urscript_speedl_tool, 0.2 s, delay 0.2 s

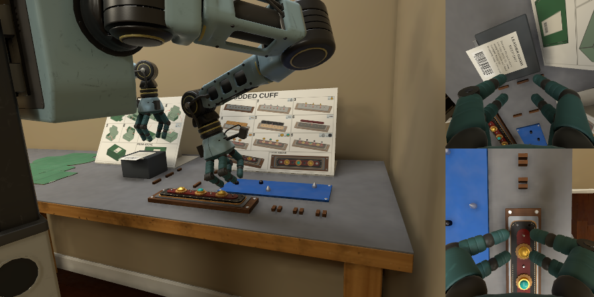R 10 242 713, 32 94 -13, -40 0 -92, 26, tips 19 -21 109, 19 21 109, -19 21 110, -19 -21 109. L -251 153 1034, 0 100 0, 69 0 73, 40, tips 19 28 131, 19 -28 131, -19 -28 131, -19 28 131. Base. Camera 293, -1 20 98, 100 6 0

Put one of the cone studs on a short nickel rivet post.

speedl(in_tool([0.126, -0.158, 0.055, 0.00, 0.00, 0.00]), a=5) # right
rq_move(197) # right
set_thumb([0.000, 0.000, 0.000]) # right
set_index([0.000, 0.000, 0.000]) # right
set_middle([0.000, 0.000, 0.000]) # right
set_ring([0.000, 0.000, 0.000]) # right
speedl(in_tool([0.000, 0.000, 0.000, 0.00, 0.00, 0.00]), a=5) # left
rq_move(163) # left
set_thumb([0.000, 0.000, 0.000]) # left
set_index([0.000, 0.000, 0.000]) # left
set_middle([0.000, 0.000, 0.000]) # left
set_ring([0.000, 0.000, 0.000]) # left
set_base([0.000, 0.000, 0.00])
